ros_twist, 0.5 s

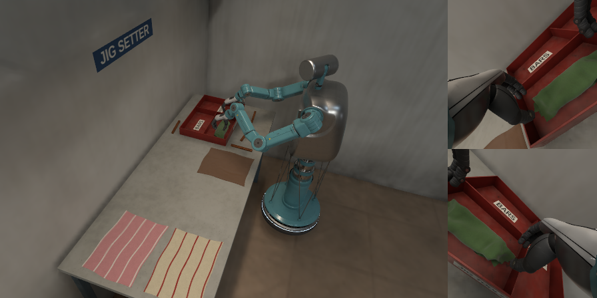R 615 -93 104, 0 0 -100, 100 1 0, 39, tips 15 20 125, 21 74 125, 4 74 125. L 611 111 104, 0 0 -100, -100 -1 0, 40, tips 15 -20 124, 21 -74 125, 4 -74 125. Base. Camera 169 1612 1292, 20 -73 -66, -95 -31 6

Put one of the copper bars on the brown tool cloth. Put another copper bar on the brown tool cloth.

right_twist: {linear: {x: -0.013, y: -0.001, z: 0.016}, angular: {x: 0.00, y: 0.00, z: 0.00}}
right_gripper: {position: 0.039}
right_thumb: {thumb_x: 0.000, thumb_y: 0.000, thumb_z: 0.000}
right_index: {index_x: 0.000, index_y: 0.000, index_z: 0.000}
right_middle: {middle_x: 0.000, middle_y: 0.000, middle_z: 0.000}
left_twist: {linear: {x: -0.011, y: -0.001, z: 0.016}, angular: {x: 0.00, y: 0.00, z: 0.00}}
left_gripper: {position: 0.040}
left_thumb: {thumb_x: 0.000, thumb_y: 0.000, thumb_z: 0.000}
left_index: {index_x: 0.000, index_y: 0.000, index_z: 0.000}
left_middle: {middle_x: 0.000, middle_y: 0.000, middle_z: 0.000}
cmd_vel: {linear: {x: 0.000, y: 0.000}, angular: {z: 0.000}}
